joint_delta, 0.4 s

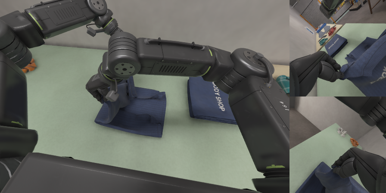R joints 88 3 -79 109 79 -66 22, 323 184 1026, 0 0 -100, 7 100 0, 0, tips 11 35 104, 19 45 106, 3 44 107, -11 38 102, -23 40 92. L joints 104 40 -103 73 135 -73 -68, 564 162 1027, 0 -1 -100, 7 100 -1, 1, tips 13 -30 105, 18 -44 106, 2 -44 105, -11 -39 103, -23 -40 92. Torso joints 690. Base. Head 9 54. Camera 126 12 1350, 57 9 -81, 15 -99 0

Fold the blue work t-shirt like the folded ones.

R439590499598431569512500t506535478i496474486m502485491r500501500l500501500 L516450467515445513564499t505459475i497525486m502511494r500500500l500500500 B500500500
